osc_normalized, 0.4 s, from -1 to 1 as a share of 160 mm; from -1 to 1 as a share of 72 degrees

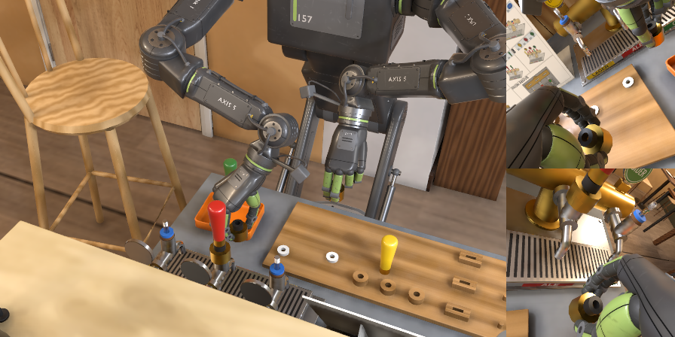R 502 -25 75, 0 0 -100, 83 -56 0, 30, tips 15 24 124, 23 68 125, 7 69 125, -10 43 56, -22 42 51. L 351 125 112, -1 0 -100, -99 -12 1, 29, tips 15 -24 124, 24 -68 125, 7 -69 125, -10 -43 56, -22 -42 50. Base. Camera 1284 384 985, -69 -33 -65, -42 91 -2

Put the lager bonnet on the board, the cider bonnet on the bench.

[-0.022, 0.021, -0.210, -0.002, -0.003, -0.151, 0.70, 0.000, 0.000, 0.000, 0.000, 0.000, 0.000, 0.000, 0.000, 0.000, 0.000, 0.000, 0.000, 0.000, 0.000, 0.000, -0.017, 0.004, -0.340, 0.000, -0.001, -0.084, 0.70, 0.000, 0.000, 0.000, 0.000, 0.000, 0.000, 0.000, 0.000, 0.000, 0.000, 0.000, 0.000, 0.000, 0.000, 0.000, 0.000, 0.000, 0.000]
